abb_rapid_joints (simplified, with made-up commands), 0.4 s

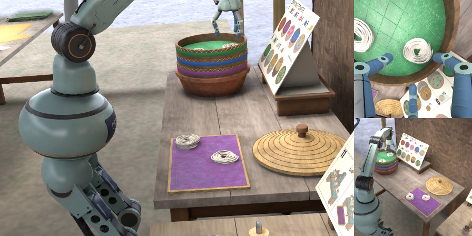R joints -34 44 54 -4 75 33, 529 358 245, 1 0 -100, 100 4 1, 88, tips 0 -52 146, 45 26 147, -45 26 147. Torso joints 287. Base. Camera 387 -1579 690, -5 92 -38, 100 2 -8
MoveAbsJ [-34.2,44.0,54.4,-4.2,75.3,32.8], v10, fine, tool0;
g_MoveTo 88.0;
Set_thumb [0.0,-51.8,146.4];
Set_index [45.2,25.7,146.6];
Set_middle [-45.3,26.0,146.5];
Set_torso [287.5];
Set_base [0.0,0.0,0.0];

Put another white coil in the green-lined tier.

MoveAbsJ [-26.9,32.4,73.7,-3.5,67.3,21.2], v300, fine, tool0;
g_MoveTo 89.0;
Set_thumb [0.0,-52.1,146.4];
Set_index [45.7,26.1,146.6];
Set_middle [-45.9,26.5,146.5];
